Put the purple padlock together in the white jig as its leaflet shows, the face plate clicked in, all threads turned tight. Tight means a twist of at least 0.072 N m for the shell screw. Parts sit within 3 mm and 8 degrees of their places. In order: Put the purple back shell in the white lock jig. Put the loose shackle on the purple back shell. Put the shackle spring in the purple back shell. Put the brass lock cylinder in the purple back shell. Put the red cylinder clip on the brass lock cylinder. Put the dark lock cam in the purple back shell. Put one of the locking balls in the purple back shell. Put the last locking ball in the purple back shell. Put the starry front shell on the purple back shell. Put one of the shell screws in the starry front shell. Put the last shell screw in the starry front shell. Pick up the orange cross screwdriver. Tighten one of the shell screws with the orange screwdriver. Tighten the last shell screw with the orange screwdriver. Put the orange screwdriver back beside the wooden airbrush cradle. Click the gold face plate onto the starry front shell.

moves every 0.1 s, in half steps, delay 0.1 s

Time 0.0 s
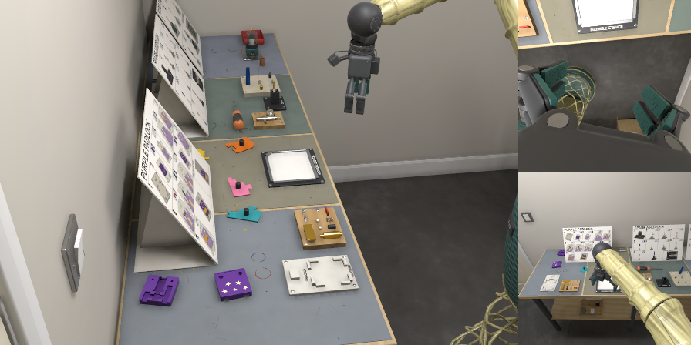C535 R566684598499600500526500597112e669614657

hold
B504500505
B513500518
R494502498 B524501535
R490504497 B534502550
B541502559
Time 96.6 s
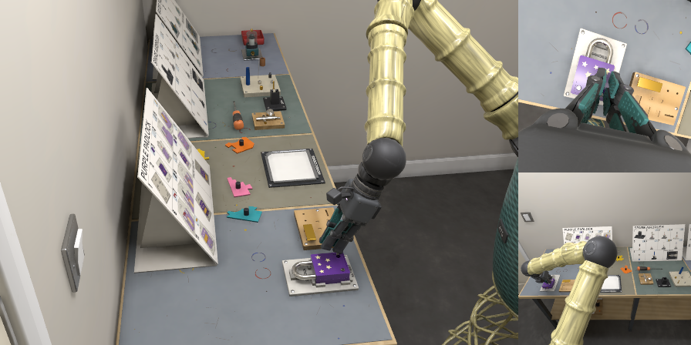C535 R540715492460591495489501599008e587610599

R502508501
R504518501
R504520499
R503518499
hold
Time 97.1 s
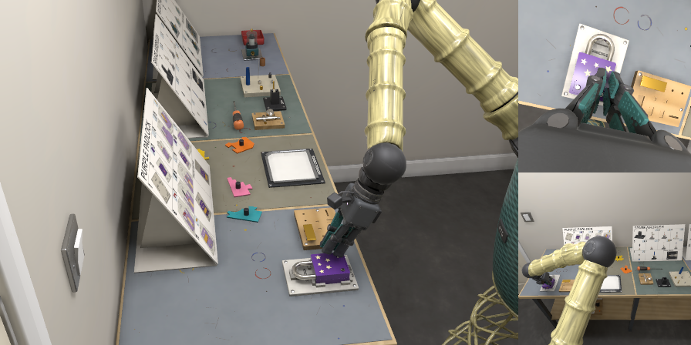C535 R541719492460591495489501599008e586611598

R500504500
R500500500
hold
R500500500500500500510
R500500500500500500506
hold
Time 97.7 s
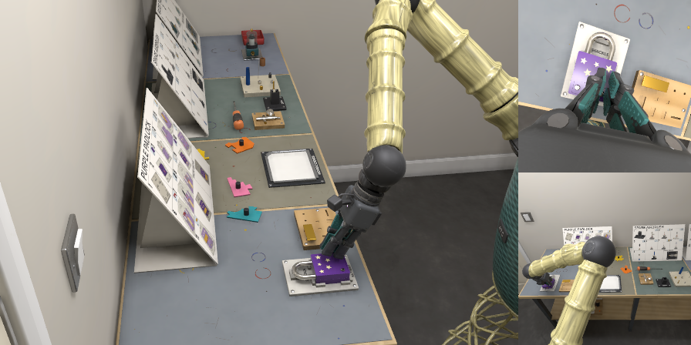C535 R541720492460591495489501599014e585611598

hold
hold
hold
R499486504
R496470511e512496521
R487454534500502500500e523496545
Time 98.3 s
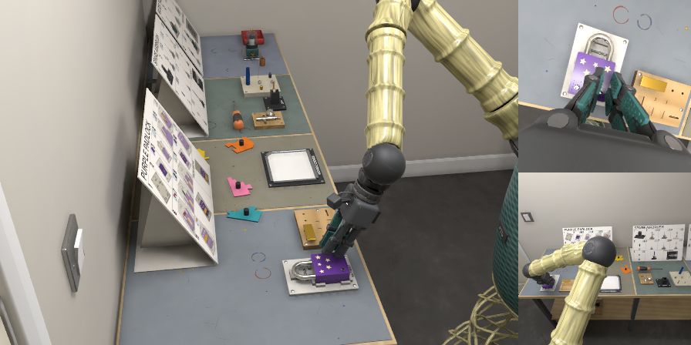C535 R540717493460591495489501599014e587611600

R478450562501504498500e535498566
R467456590501512496500e541504581
R460468609499520496532e542510583
R458480617500528494500e539512576
R458490617501534490500e532514563
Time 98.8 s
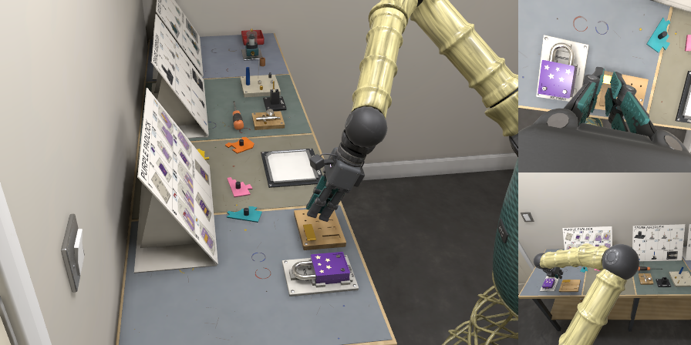C535 R533707515462592499500502600020e596611617

R458496617501540490500e530516556
R457498619501542490500e528518551
R457500621499542489500e524520548
R457502619497542489500e523520545
R458502617499542491500e522520541
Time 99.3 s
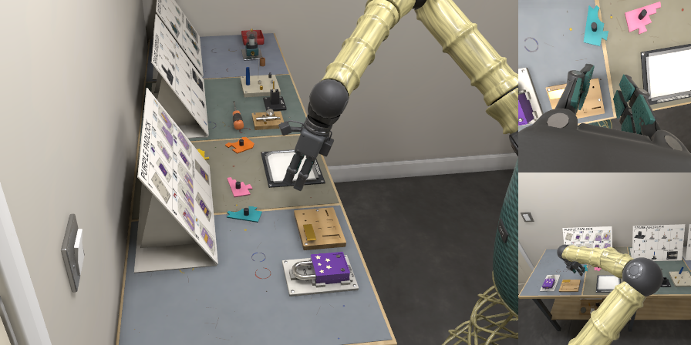C535 R522706547473596509537502593046e604617634

R458502617499542491500e519522538
R457502619497542491500e518522535
R457502621495542490500e516524535
R458500617494542492500e513526532
R456500616496542494500e510524526
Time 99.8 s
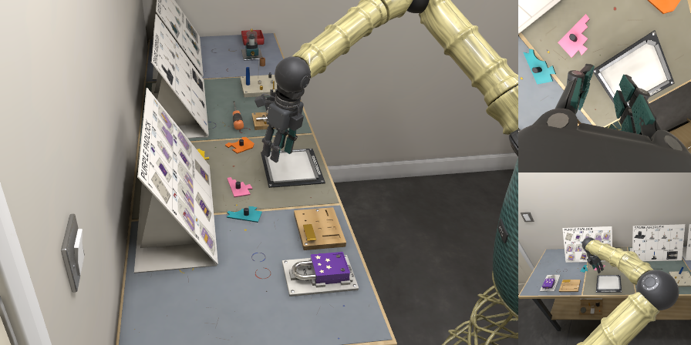C535 R510707583488599511572501569046e611625647

R456500616494542494500e507524523
R458502617494542494500e504524520
R458504617494540494500e500526519
R456504616493540496500e497526516
R456504616492540498500e494526513
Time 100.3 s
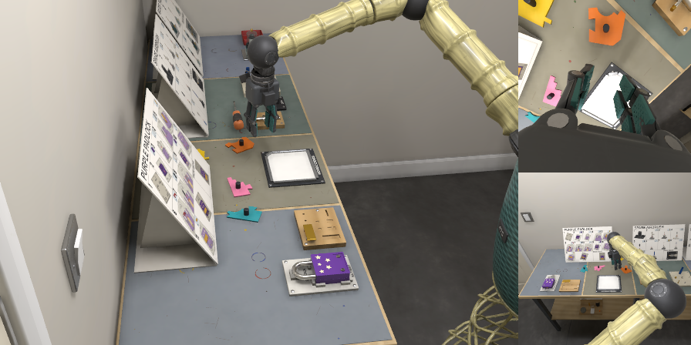C535 R500707613497600507592500540046e612631652

R456506616492536498500e489528509
R456510616494530498500e485530506
R457516614496524499500e480532502
R461522607497516501500e477532501
R464526598501508503500e475534500
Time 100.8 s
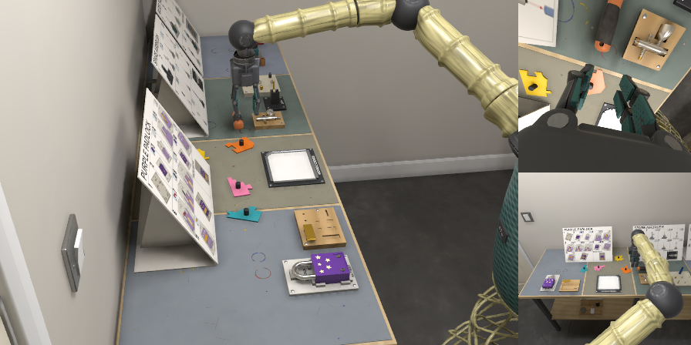C535 R488711648501600499599499511046e607641654

R471534577e475534498
R478538554502500501500e478530497
R487532527
R495522509
R500512500
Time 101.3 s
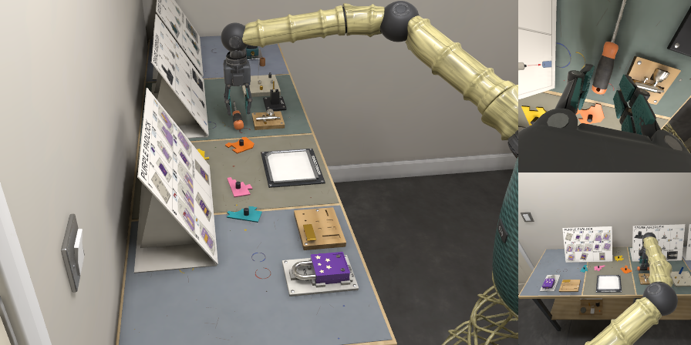C535 R483719661501600499600499510046e602648654

hold
hold
hold
hold
R499510497
R499522497
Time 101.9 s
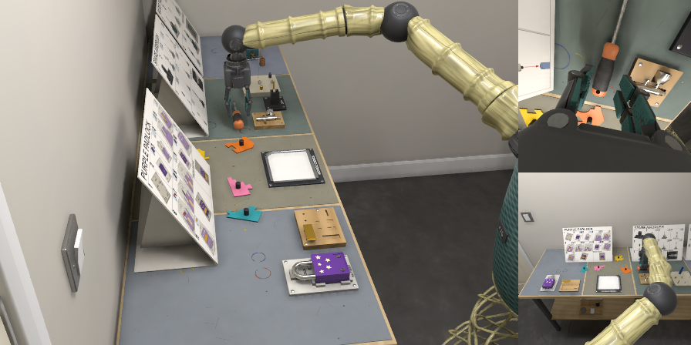C535 R483720661500600500600500510046e602648654

R498534499500498500500
R497538501
R498536499500498500500
R499528497e496518505
R501514498e500512506
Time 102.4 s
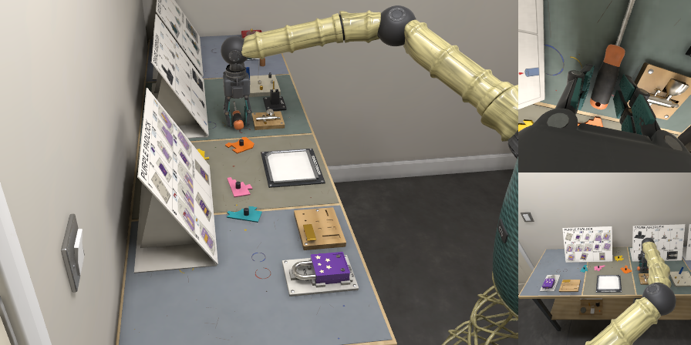C535 R482730661500600500599500511046e600652654

R500504500
hold
R501498498
hold
hold
hold
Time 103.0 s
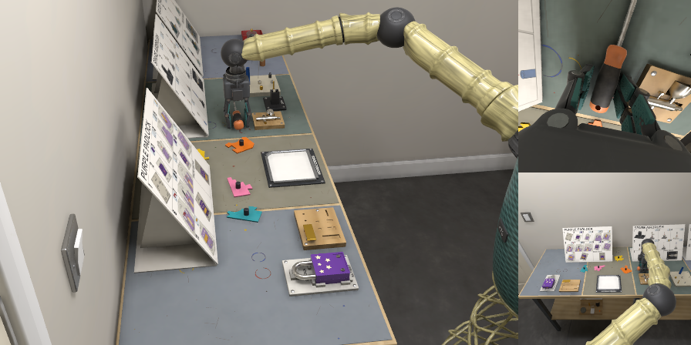C535 R482731661500600500599500511046e600653654

hold
R502498501
hold
R501498498
hold
R501498498500500500481
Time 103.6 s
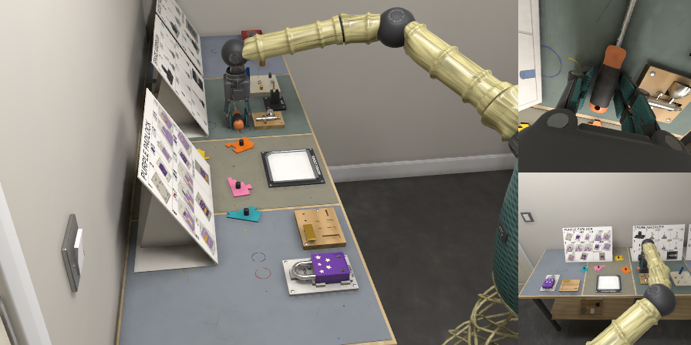C535 R482731662500600500599500511046e600653655

hold
hold
hold
hold
R501498498502500501492
hold
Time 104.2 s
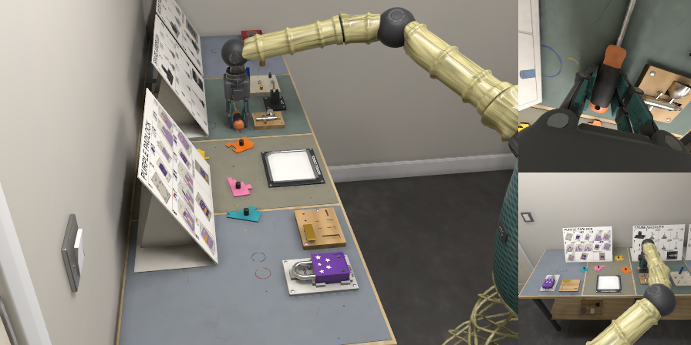C535 R482731662500600500599500511032e600653655

hold
R500484494
R501468485496500501500
R497446465482506498500
R493428451463514496500
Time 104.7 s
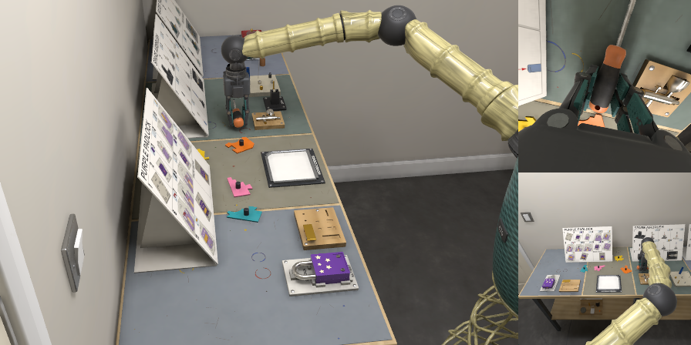C535 R482725658500600494600500510032e601651654

R486416458447520495500e490522499
R485410474434524497500e492538506
R488416492430526502500e496548518
R492422504429528504500e511548525
R499430515428528508500
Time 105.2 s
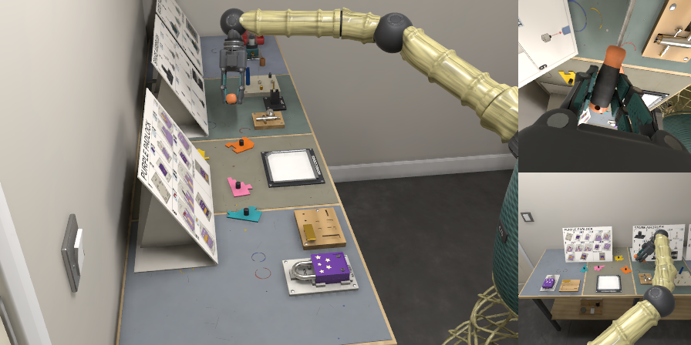C535 R479704652494584447599500490032e599657655

R507440525429526513500
R511454537429526517500
R512464548428528521500
R515476551432528522500
R519488546438526522500
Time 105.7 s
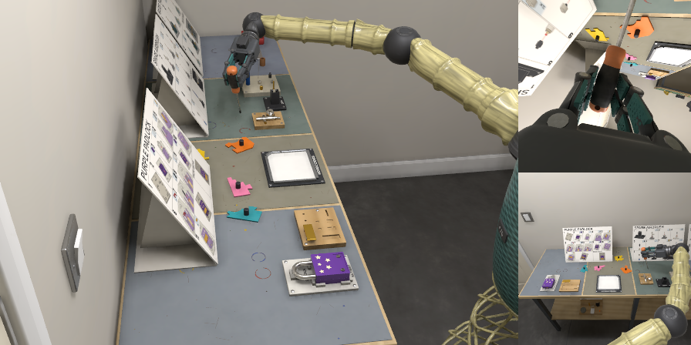C535 R481691661467533412594500465032e610672667

R516502522454520519500
R511514497470512514500e546548527
R505518485485506508500
R503518484
R502508486
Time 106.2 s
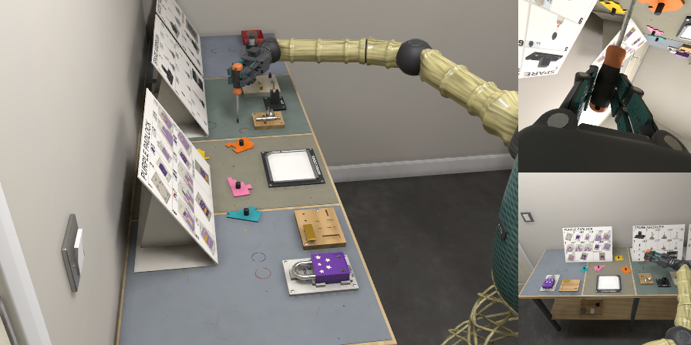C535 R484695665454500411589500454032e625685677

hold
hold
hold
hold
hold
